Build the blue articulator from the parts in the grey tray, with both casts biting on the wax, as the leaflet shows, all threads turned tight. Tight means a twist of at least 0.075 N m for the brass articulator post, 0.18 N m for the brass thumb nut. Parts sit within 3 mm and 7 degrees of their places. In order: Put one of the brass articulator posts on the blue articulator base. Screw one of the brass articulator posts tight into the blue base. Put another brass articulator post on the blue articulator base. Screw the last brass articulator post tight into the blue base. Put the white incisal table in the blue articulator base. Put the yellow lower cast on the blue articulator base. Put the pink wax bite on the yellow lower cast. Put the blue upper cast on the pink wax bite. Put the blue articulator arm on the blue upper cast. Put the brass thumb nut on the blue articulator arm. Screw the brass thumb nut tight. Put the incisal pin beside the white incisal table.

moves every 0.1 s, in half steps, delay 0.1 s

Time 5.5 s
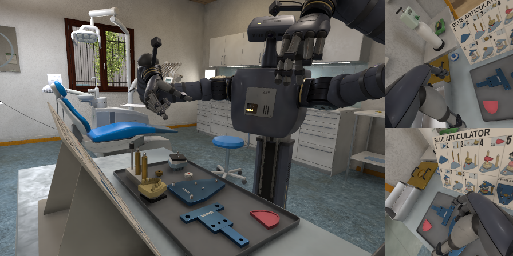C512 R492516415587534465452544424072t515488623i515605624m506544575r490540566l479539560e451520527 L552498375500600500563500578096t515512623i523394624m506394625r490460566l478461560e638488386

R503434491502526395500e498502530
R482432489506528389500e499502525
R463434488511530384500e499500525
R444440488514530381500e499498525
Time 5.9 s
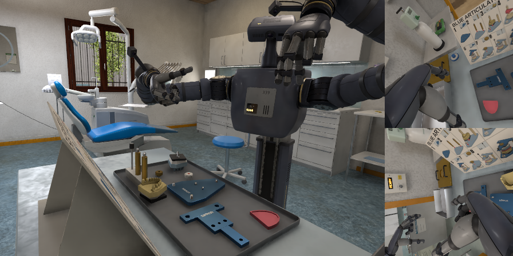C512 R491499412577466447486573433072t515488623i515605624m506544575r490540566l479539560e450520533 L552498375500600500563500578096t515512623i523394624m506394625r490460566l478461560e638488386

R431446485517528376500e499490517
R423456486520526371500
R425470487521524368500
R434484490521520368500
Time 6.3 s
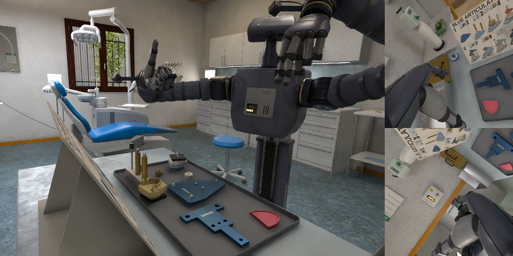C512 R476488409520431430537571440072t515488623i515605624m506544575r490540566l479539560e450518535 L552498375500600500563500578096t515512623i523394624m506394625r490460566l478461560e638488386

R446496493520516373500
R457506494518512378500
R467516493516514380500e498478492
R475528495516516380500e498474488
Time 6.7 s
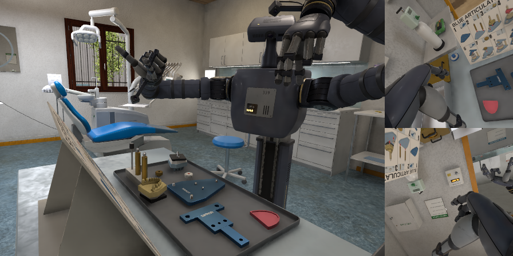C512 R461487407452459422577522441072t515488623i515605624m506544575r490540566l479539560e450513535 L552498375500600500563500578096t515512623i523394624m506394625r490460566l478461560e638488386

R482536497515520385500e499476484
R489546499517524390500e500480479 Le502496501
R492554502519528398500e501484477 Le502500501
R493560504521530410500e502490472
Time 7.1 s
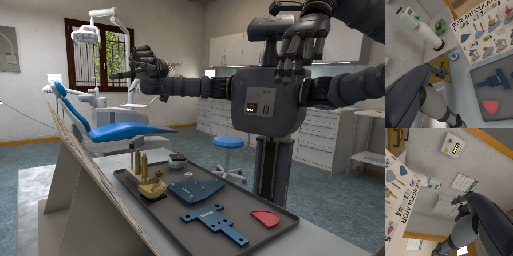C512 R455500406433531433556461426072t515488623i515605624m506544575r490540566l479539560e450508530 L552498375500600500563500578096t515512623i523394624m506394625r490460566l478461560e639488386

R495562506524530422500e502496472 Le502496501
R498566509527528431500e502502470 Le498506499
R505564511530526439500e503506470
R512560511530522447500e503510468
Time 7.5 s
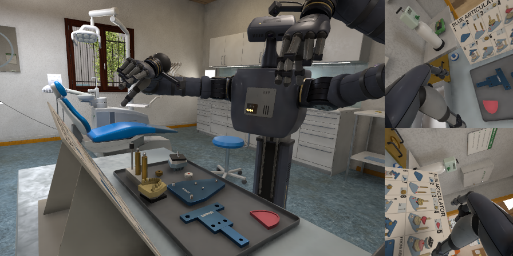C512 R455515409452576457512457411072t515488623i515605624m506544575r490540566l479539560e450508524 L552498375500600500563500578096t515512623i523394624m506394625r490460566l478461560e638488386

R517556514530518453500e503514474
R519550515529514458500e503514476
R522542516529510464500e504514478
R523536514524506470500e505514475
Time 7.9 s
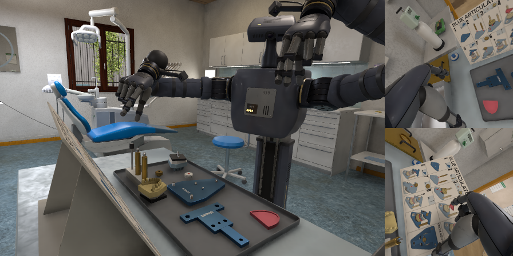C512 R459527412475594478490475404072t515488623i515605624m506544575r490540566l479539560e451510520 L552498375500600500563500578096t515512623i523394624m506394625r490460566l478461560e638488386

R521530513522504475500e504514484
R519524513518502478500e504510484
R516514510514500483500e503508489
R512510507509500489500e502508493
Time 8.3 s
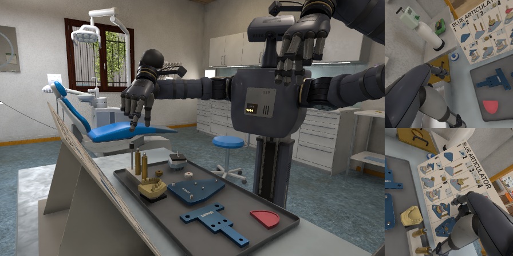C512 R465534416496600497484496401072t515488623i515605624m506544575r490540566l479539560e452513515 L552499375500600500563500578096t515512623i523394624m506394625r490460566l478461560e638488386

R507506504505500494500
hold
hold
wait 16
R500512500502502499500t500502501i500494502 L495508506500504500500t500498501i501504501m500502500
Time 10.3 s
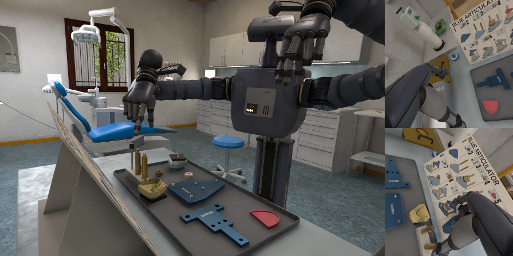C512 R467536417500600500484500401072t515488623i515605624m506544575r490540566l479539560e452514515 L552498375500600500563500578096t515512623i523394624m506394625r490460566l478461560e638488386

R500526500502506499500t500510502i500484502 L489520514500508500500t500490501i501514501m500511500
R500540500500508500500t500512501i500484501 L482536524500516500500t500489501i500514501m500512500
R498546501500510500500t500513501i500489500 L474550533500522500500t500487501i500511500m500512500
R500540500500508500500i500491499 L467564543500528500500t500488500i500511500m500512500
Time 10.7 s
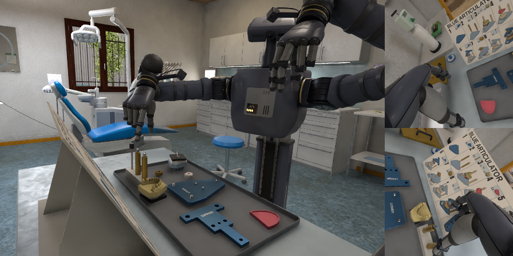C512 R466542417500600500479500402055t515497624i515589626m506544575r490540566l479539560e452517516 L549504379500600500570500572081t515502624i524408626m506404625r490460566l478461560e638491385

R500530500500506500500i500488500 L462574549500534500500t500488500i500511500m500512500
R500516500t500503498i500488500 L461580551500536500500t500488500i500511500m500512500
R500506500t500507499i500488500 L459580552501534502500t500489500i500505500m500512500e488528493
Rt500510500i500495500 L460578554502534501500t500491500i500505500m500505500
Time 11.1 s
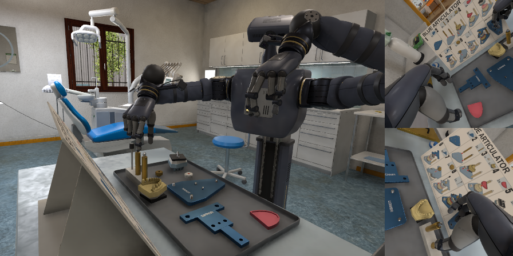C512 R466547417500600500476500403040t515505625i515576625m506544575r490540566l479539560e452519516 L540521390500600499585500552053t515488625i524421626m506419625r490460566l478461560e635498383

Rt500511500i500495500 L462578553500536500500t500498500i500504500m500505500
Rt500511500 L459580552500536500500t500497500
Rt500510500 L459580550501534502500t500496499i500503499m500504499r500500499
Rt500505499i501492498m500500499r500500499 L459580552501534502500t500498500i500501500m500501500r500500499
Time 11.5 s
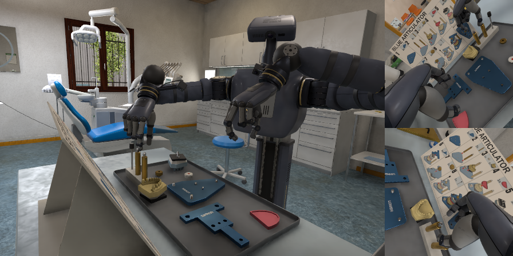C512 R466547417500600500476500403024t515518625i515571625m506543574r490540566l479539560e452519516 L531538401500600500596500528042t515482625i524425626m506425625r490460566l478461560e629506381

Rt500501500i500499500m500500499r500501500 L462580553500536500500r500500501
Rt500505499i500495499 L462578553500536500500r500500501e458538498
Rt501513498i501490498m500500497r500500498l500501498e500496500 L461576551501534502500e456534501
Rt500502500i499500500m500500501r500499500l501500500 L465568544502530501500
